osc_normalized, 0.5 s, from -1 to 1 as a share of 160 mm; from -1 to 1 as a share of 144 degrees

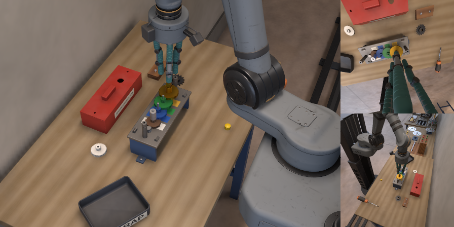R 470 -161 186, 0 0 -100, 49 -87 0, 30. Base. Camera 70 694 1059, 28 -61 -74, -91 -42 0

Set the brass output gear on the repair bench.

[-0.001, 0.000, -0.178, 0.000, 0.000, 0.000, 0.53, 0.000, 0.000, 0.000]
